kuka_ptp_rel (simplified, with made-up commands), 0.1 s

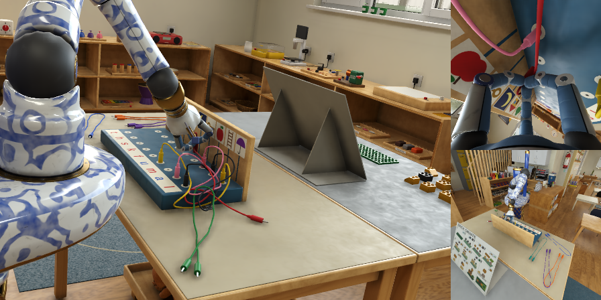R joints -53 53 -40 118 152 29 122, 605 165 832, 68 14 -72, -47 83 -28, 1, tips 0 -10 133, 5 3 130, -8 6 133. Torso joints 527. Base. Camera -364 -764 1244, 73 62 -30, 67 -73 12

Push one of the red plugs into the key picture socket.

PTP_REL {A1 -1.17, A2 1.53, A3 -0.89, A4 0.56, A5 3.29, A6 1.88, A7 -0.35}
GRIP(0.0)
